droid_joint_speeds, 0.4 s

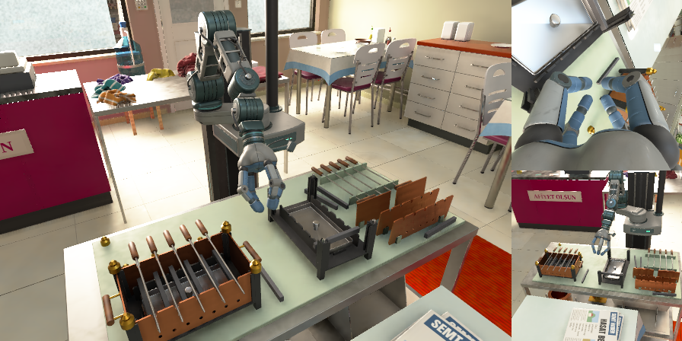R joints 116 -115 31 107 9 1 78, 537 -217 129, 64 -18 -75, 3 -97 26, 29, tips 0 -24 157, 24 0 157, 0 24 157, -24 0 157. Torso joints 576. Base. Camera 1155 -561 623, -78 40 -49, 48 88 -3

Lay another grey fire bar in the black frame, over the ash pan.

[0.35, -0.19, 0.01, 0.23, -0.06, -0.53, 1.31, 0.82, 0.000, 0.000, 0.000, 0.000, 0.000, 0.000, 0.000, 0.000, 0.000, 0.000, 0.000, 0.000, 0.000, 0.000, 0.000, 0.000]
